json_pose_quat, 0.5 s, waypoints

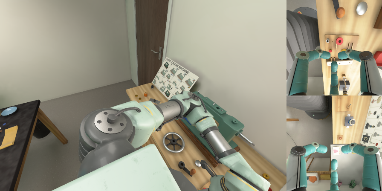R 304 -350 397, 0 0 -100, 86 -51 0, 40, tips 0 -28 133, 24 14 133, -24 14 133. L 351 30 96, 2 -1 -100, 84 54 1, 22, tips 0 19 132, 17 -10 133, -16 -9 133. Base. Head 65 41. Camera 62 74 708, 32 69 -65, 90 -43 0
{"right": {"position": [0.304, -0.350, 0.397], "rotation": [0.001, 0.869, 0.495, 0.000], "gripper": 0.040, "thumb": [0.000, -0.028, 0.133], "index": [0.024, 0.014, 0.133], "middle": [-0.024, 0.014, 0.133]}, "left": {"position": [0.351, 0.030, 0.096], "rotation": [0.012, 0.479, 0.878, 0.002], "gripper": 0.022, "thumb": [0.000, 0.019, 0.132], "index": [0.017, -0.010, 0.133], "middle": [-0.016, -0.009, 0.133]}, "base": [0.000, 0.000, 0.000], "head": [1.127, 0.711]}

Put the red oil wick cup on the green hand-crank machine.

{"right": {"middle": [-0.025, 0.014, 0.132]}, "left": {"position": [0.336, 0.002, 0.065], "rotation": [0.000, 0.610, 0.792, 0.001], "thumb": [0.000, 0.018, 0.131], "index": [0.017, -0.010, 0.132], "middle": [-0.017, -0.010, 0.132]}}
